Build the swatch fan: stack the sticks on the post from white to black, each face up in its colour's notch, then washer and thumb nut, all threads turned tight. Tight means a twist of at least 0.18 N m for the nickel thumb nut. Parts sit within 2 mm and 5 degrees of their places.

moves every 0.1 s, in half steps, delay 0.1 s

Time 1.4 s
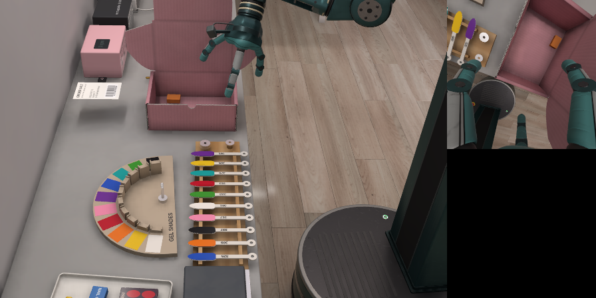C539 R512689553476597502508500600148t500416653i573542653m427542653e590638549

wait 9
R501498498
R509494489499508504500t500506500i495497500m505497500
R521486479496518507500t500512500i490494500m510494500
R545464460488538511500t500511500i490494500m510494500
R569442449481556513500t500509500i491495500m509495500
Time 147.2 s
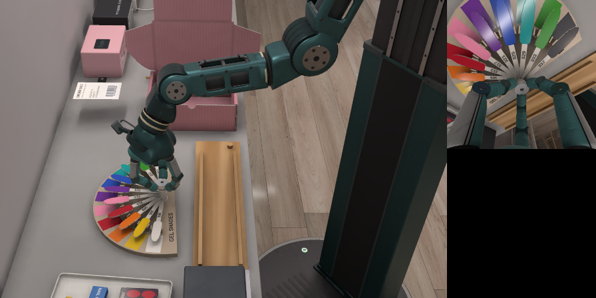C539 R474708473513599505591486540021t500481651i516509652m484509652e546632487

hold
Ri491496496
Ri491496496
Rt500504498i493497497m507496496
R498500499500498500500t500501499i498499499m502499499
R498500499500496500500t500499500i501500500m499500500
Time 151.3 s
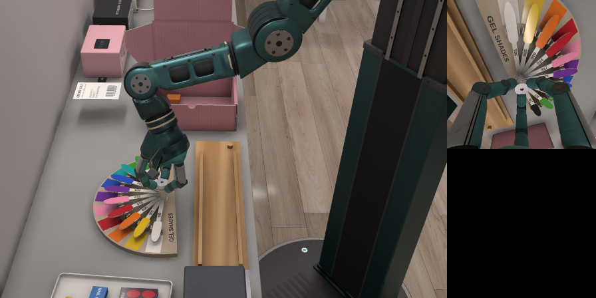C539 R474708473490599510430486570021t500482651i516509651m483510651e528624486

R498498499500580500500
R500498500500574500500
R500498500499574502500
R500500500499574502500
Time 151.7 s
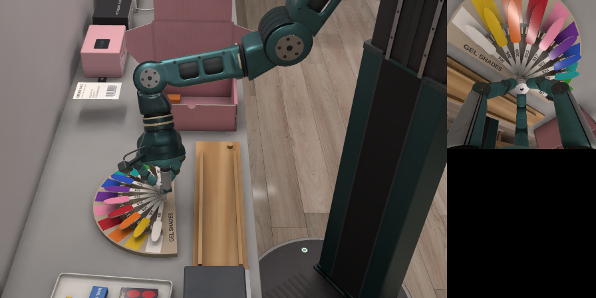C539 R474707473498599514481486597021t500482651i516509651m483510652e534628487

R500500500500560500500
R500500500502540501500
R500500500502520501500
hold
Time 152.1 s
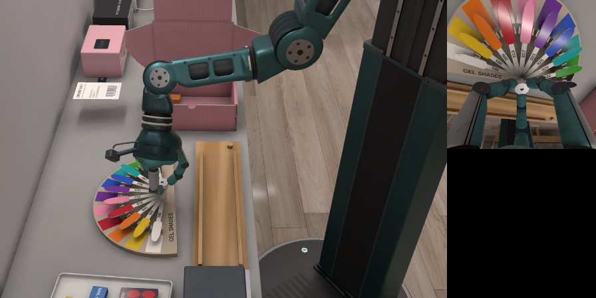C539 R474707473502599513519486597021t500482651i516509651m483510652e539630488

hold
Rt500509496i489493494m512493493
Rt500516492i480488488m521488487
R500500500500502500500t500521489i475485483m526485482
R500500500500510500500
R500498500500520500500
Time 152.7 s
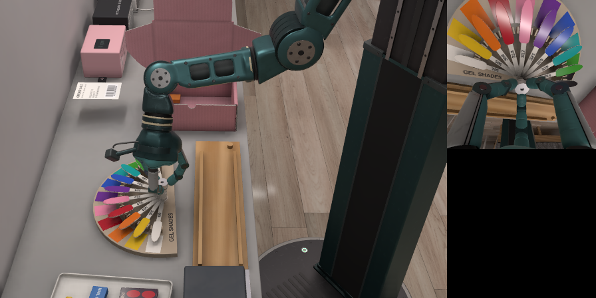C539 R474708473503599514520486597019t500483651i516509651m484509651e539630488

R500500500500528500500
R500500500500532500500
R502500501500534500500
R500500500500534500500
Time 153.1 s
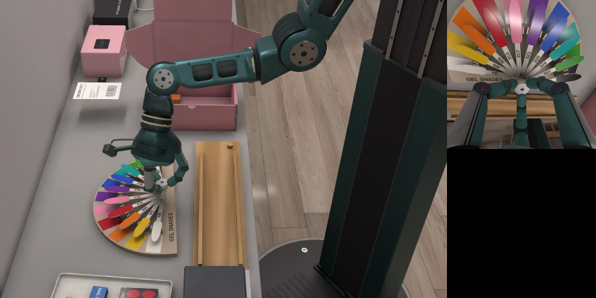C539 R474708473505599512537487592019t500483651i516509651m484509651e541631488

R500500500501534498500
R502500501501534498500
R500500503502534501500
R502500504502536501500
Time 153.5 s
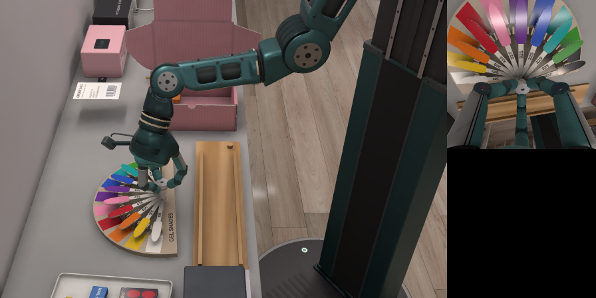C539 R473708472509599511559486580019t500484651i517510651m484509651e542631488

R503500503500536500500t500517490i474485482m527484481
R504502501500534500500
R504502501500534500500
R502502501501534498500
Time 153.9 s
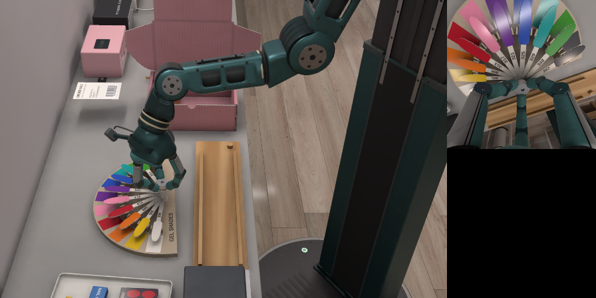C539 R473708473511599508577487562019t500484651i516509651m484509651e545632487

R502502501501538498500m526486482
R502502501500540500500
R502502501500526500500
hold
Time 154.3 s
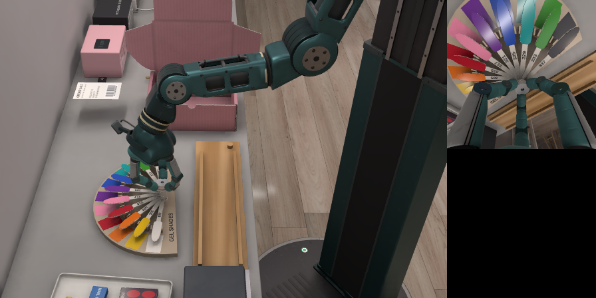C539 R473708473512599505591487539019t500484651i516509651m484509651e546633487

hold
Rt500514493i480489488m521489488
Rt500505498i493496497m507496497
Rt500499500i501500500m499500500
Rt500499500
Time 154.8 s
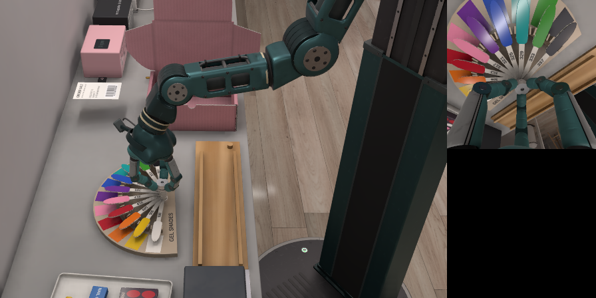C539 R474708473513599505592487536020t500483651i517510651m484510651e546633487

Rt500499500i501501500m499501500
Rt500498500i501501500m498501500
hold
Rt500499499
hold
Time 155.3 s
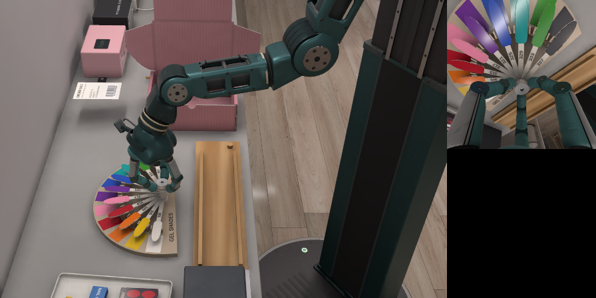C539 R474708473513599505593486535026t500479651i519511651m481511651e546633487

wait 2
R500494500t500499501i501501500m499501500
R500484500t500498501i502501500
R504462501498498509500t500496501i503502500m498501500
R510438501496494517500t500496501i503502501m497501501
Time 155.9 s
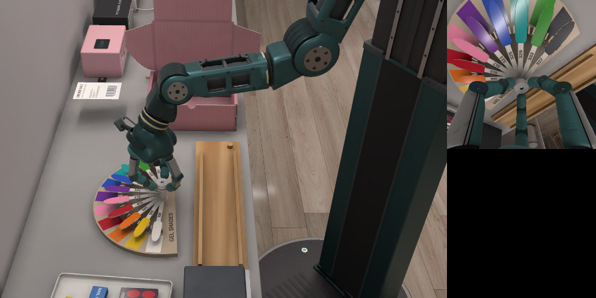C539 R474706473513599505593486535028t500478651i520511651m480511652e546633487

R526420504494484532500
R539410507490474545500
R547414510493468544500t500499500
R547424510497466537500
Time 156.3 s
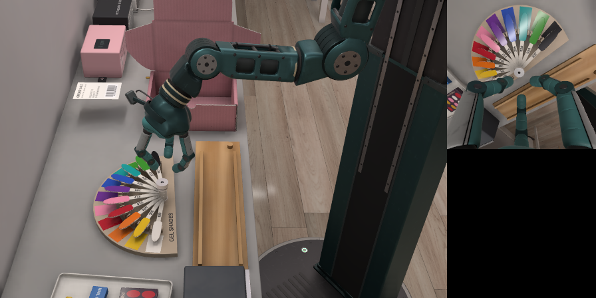C539 R478690474490599500588509546034t500474652i522513652m478513652e565637490

R536448507499472528500
R523474504500480521500
R511490502501488511500
R504498501502496504500
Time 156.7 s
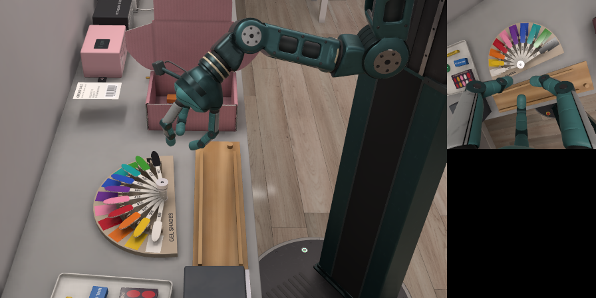C539 R486678475468594494573529562035t500474652i522513652m478513652e582636491

R500500500
hold
hold
hold
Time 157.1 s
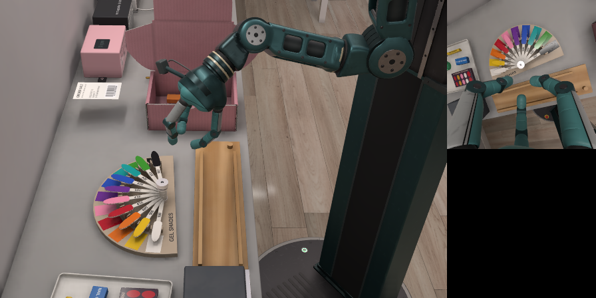C539 R486678475466594494571530564035t500474652i522513652m478513652e584636491

hold
hold
hold
hold
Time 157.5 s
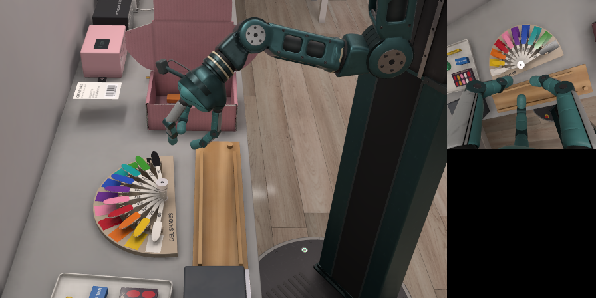C539 R486678475466594494571529564035t500474652i522513652m478513652e584636491

hold
hold
hold
hold
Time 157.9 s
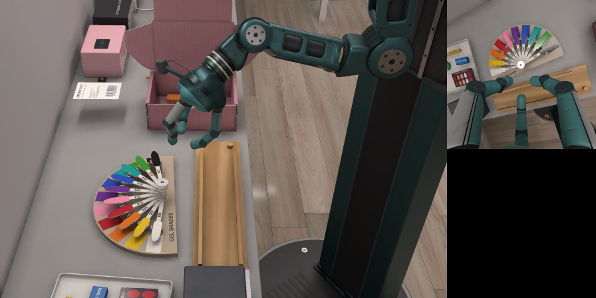C539 R486678475466594494571529564035t500474652i522513652m478513652e584636491

done
